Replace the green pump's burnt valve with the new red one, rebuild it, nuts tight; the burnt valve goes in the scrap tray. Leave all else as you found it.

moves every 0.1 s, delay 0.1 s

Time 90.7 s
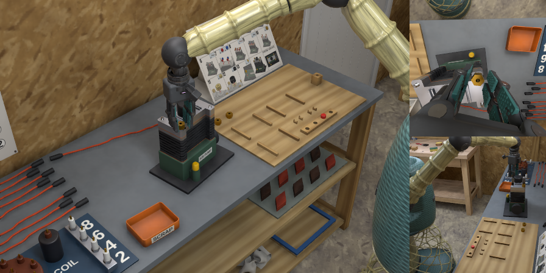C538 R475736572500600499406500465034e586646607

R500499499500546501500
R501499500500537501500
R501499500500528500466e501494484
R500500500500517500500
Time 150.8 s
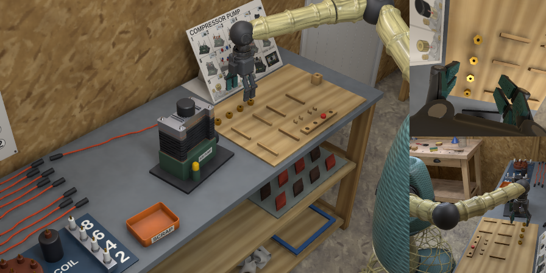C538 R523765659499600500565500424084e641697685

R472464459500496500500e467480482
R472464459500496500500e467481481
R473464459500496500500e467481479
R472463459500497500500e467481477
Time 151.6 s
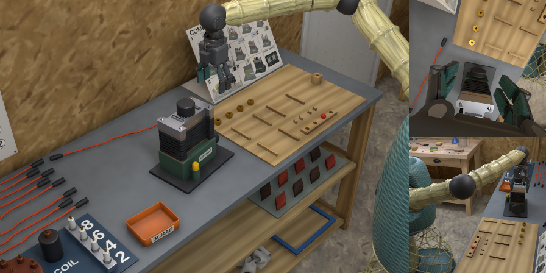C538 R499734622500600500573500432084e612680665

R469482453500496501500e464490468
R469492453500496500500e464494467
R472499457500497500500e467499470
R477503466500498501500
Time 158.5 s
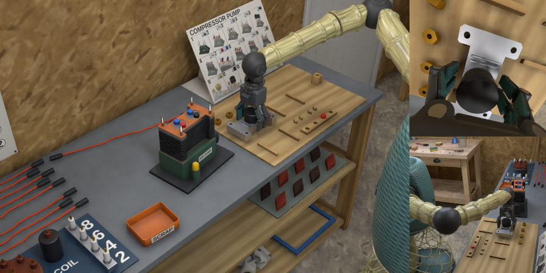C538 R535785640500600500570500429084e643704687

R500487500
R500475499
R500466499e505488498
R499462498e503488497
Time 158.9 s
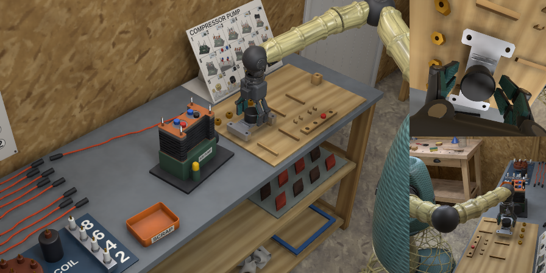C538 R535778640499600500570500429084e644701686

R495461495500496500500e498485495
R490461490500490500460e491484493
R482460482501478499460e480484490
R474459475501468499460e470484486
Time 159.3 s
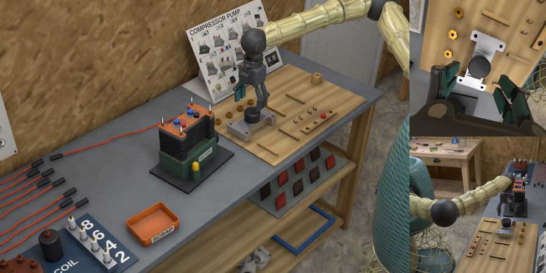C538 R532761637499600500578500438073e644695684

R469459470500463500467e464484483
R468459468500462500500e463483481
R467461467500460500500e462486480
R464465465500458500500e459490478
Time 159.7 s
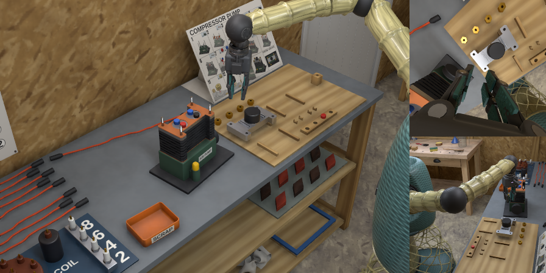C538 R519742624500600500599500489028e629687677

R461472462500459500500e455494475
R459480460500461500500e453496472
R459491460500462500500e453501472
R460500461500465501500e455505472
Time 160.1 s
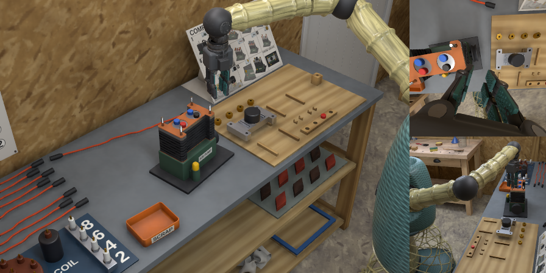C538 R502731607500600500587500549028e609684666

R468505469500472501500e465507477
R478505478500481501500e476507484
R489502489500490501500
hold
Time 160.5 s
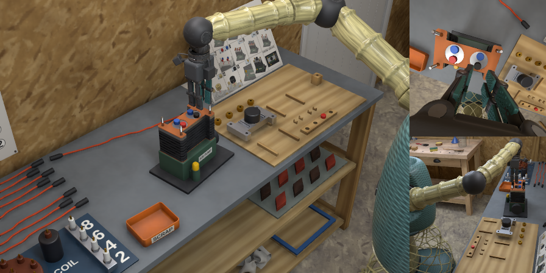C538 R489732595500600500563500578028e594686656

R500501500
hold
R500501500
R500507500
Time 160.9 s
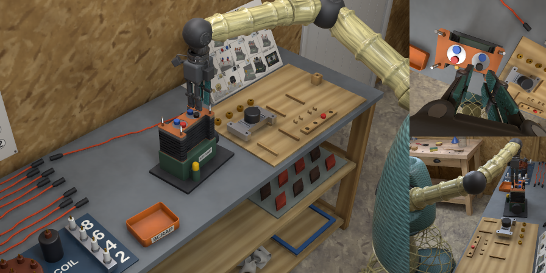C538 R489733595500600500562500578028e593687655

R501514500
R500518500
R500517500
R500516499e499508503
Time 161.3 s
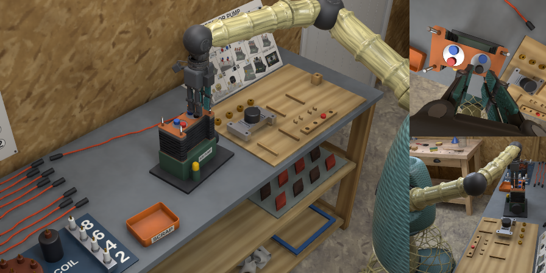C538 R489739595500600500562500578028e593688656

R500514499e498510503
R500510500
R501504500500500500472
hold
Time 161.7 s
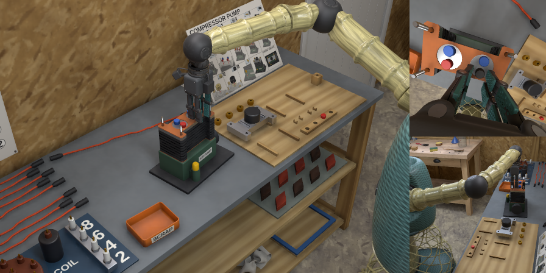C538 R489744595500600500562500578028e592692657

hold
hold
hold
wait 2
R500489500
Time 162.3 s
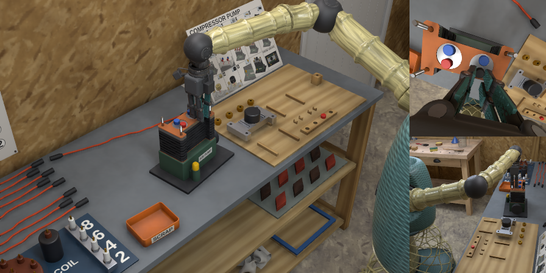C538 R489744595500600500562500578018e592692657

R500478500
R500471499
R500471498e500490495
R499471498
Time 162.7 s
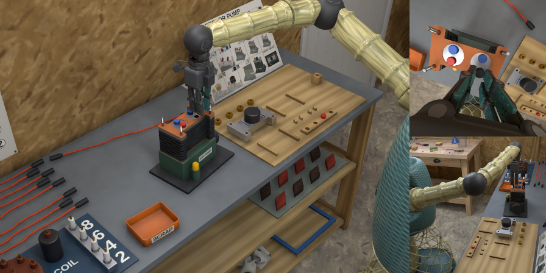C538 R489736595500600500562500578018e593687656

R498473495
R494477487
R490484479e487493484
R484494468e479497478
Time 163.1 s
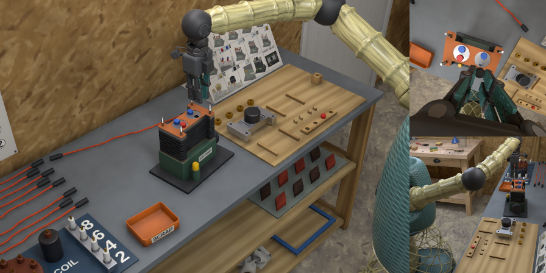C538 R488724592500600500562500578018e592682652

R480503457e473499471
R477510450e469501466
R476515448e469504465
R477521450e470508466
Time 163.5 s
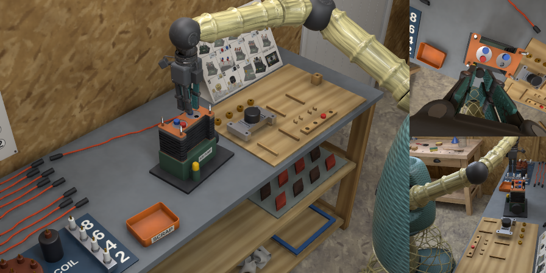C538 R480725574500600500562500578018e580682639

R479527452e472511467
R480533456e474515470
R480537458e476517471
R481541461e477520472
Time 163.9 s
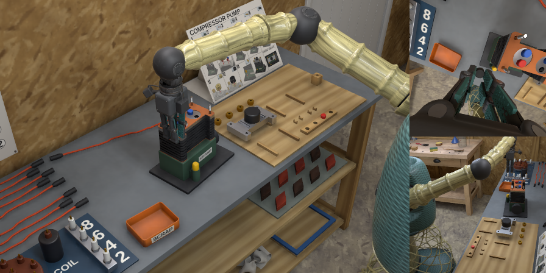C538 R470736553501600500562499578018e567686624

R483543462e478523473
R483543464e479523472
R483543464e480523470
R484543464e481524469
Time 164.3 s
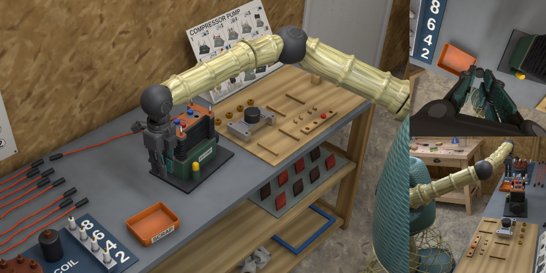C538 R462754536501600500562499578018e557696611

R485540466e483523469
R487532474e488519475
R491522482e492514483
R496511491
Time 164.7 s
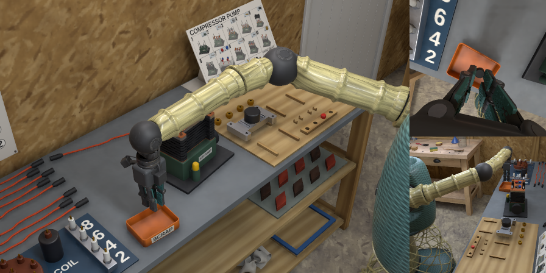C538 R456771522501600500562499578018e550706597

hold
hold
hold
R501508502
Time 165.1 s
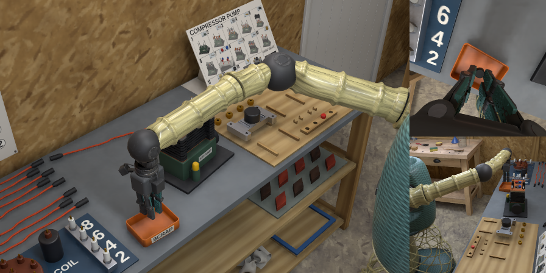C538 R455774519500600500562500578018e549707595

R502516504
R502521503
R501520501
R500518500e498512501
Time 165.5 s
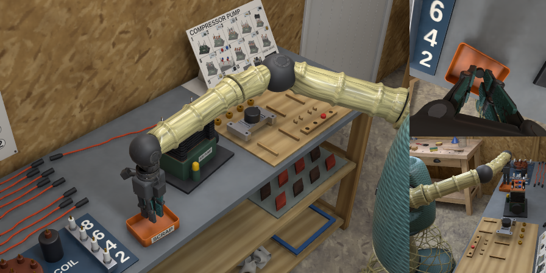C538 R455780521500600500562500578018e548710596

R500514500
R500511500
R500508500
hold
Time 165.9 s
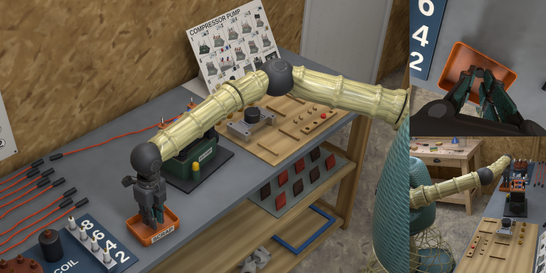C538 R455787521500600500562500578018e548714596

hold
R500501500500500500510
hold
hold
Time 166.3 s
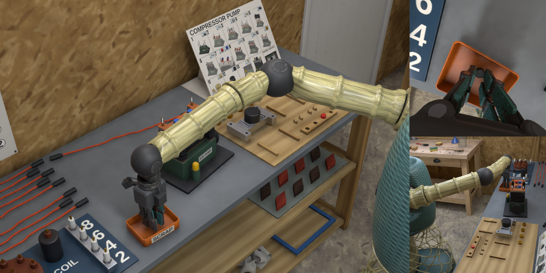C538 R455788521500600500562500578018e548714596

hold
R501497499
R501486499
R501475501
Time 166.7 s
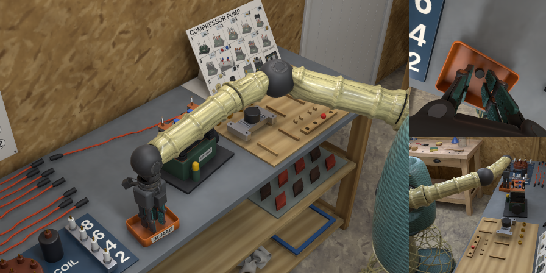C538 R455788521500600500562500578028e548714596

R507473506e505485509
R515475512e509487521
R525475522e516482535
R534472530e522477544
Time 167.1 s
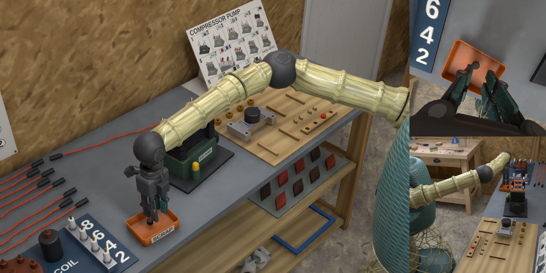C538 R459777523500600500562500578028e550707601

R540470535e527476549
R542470536e530478549
R543472537e533479548
R545476538e535482547
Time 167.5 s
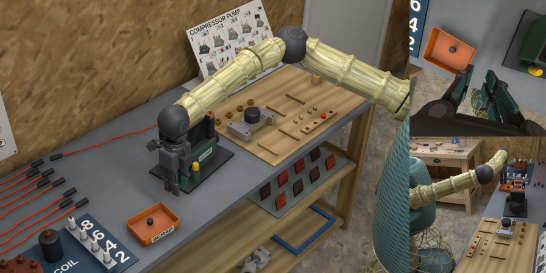C538 R475764537499600500562501578028e562697622

R547482539e537486546
R547488541e539491546
R548495541e541496546
R548500541e543499545
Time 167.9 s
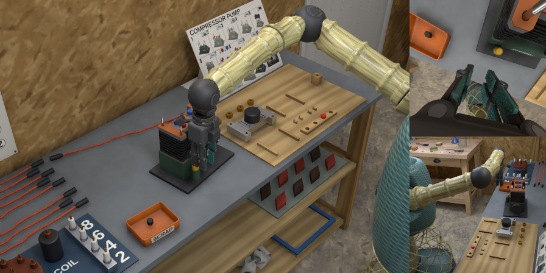C538 R495756555498600500562501578028e578691642

R548504542e545500542
R548506542e547504541
R549509541e548507539
R549510541e550509537
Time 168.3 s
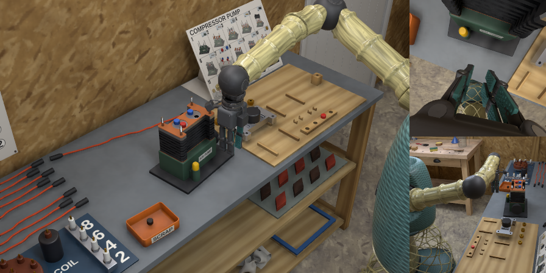C538 R516757573498600500562501578028e598691661

R548510540e552510534
R547511540e555510532
R548511541e557514530
R548511541e560516528
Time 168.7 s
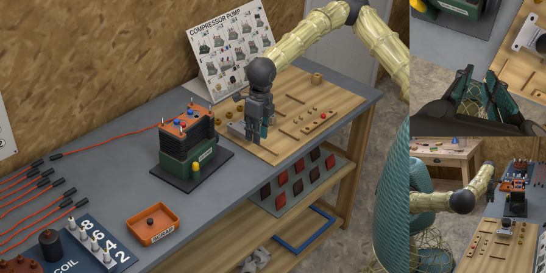C538 R537762591499600500562501578028e621695677

R548512541e562517524
R548511540e565518521
R548511540e567520517
R548511541500500499500e568522512
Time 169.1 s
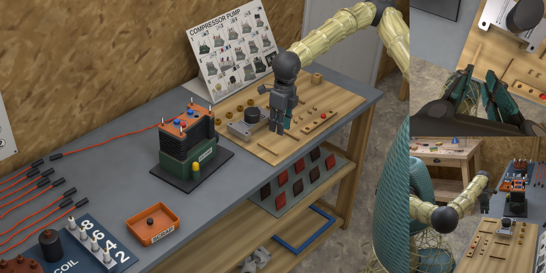C538 R558767609499600500562501578028e649703688

R548512541e570524508
R548512540e572525504
R548511540e572526499
R548511540e571529494
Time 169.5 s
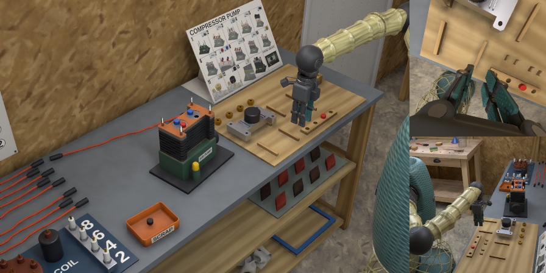C538 R578772627499600500562501578028e681713692

R546511539e568530490
R543511537
R534508529
R523505519
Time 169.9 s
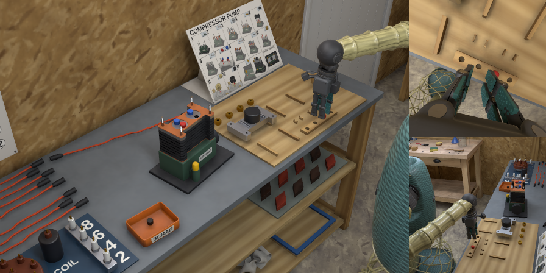C538 R598776644499600500562501578028e711726688

R511503509
R503501502500500499500
hold
hold
